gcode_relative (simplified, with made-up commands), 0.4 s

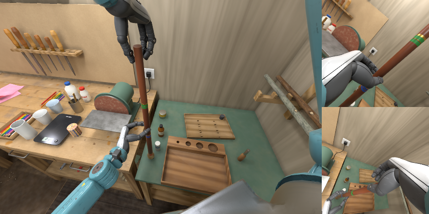R 434 -103 621, 0 1 -100, 49 -87 -1, 24, tips 17 28 124, 21 67 125, 5 66 125. L 433 -98 316, 14 -99 -9, -99 -14 0, 18, tips 15 -29 124, 17 -61 125, 5 -62 125. Base. Head -22 44. Camera 97 -31 760, 67 -27 -69, -38 -93 0

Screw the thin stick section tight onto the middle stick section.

T1 G91 G1 X0.0 Y0.0 Z0.0 A0.0 B0.0 C0.0 S37.9
T1 M100 (thumb) 0.6 0.4 -0.1
T2 G91 G1 X0.0 Y0.0 Z0.0 A0.0 B0.0 C0.0 S3.0
T2 M100 (index) 0.0 -1.3 0.0
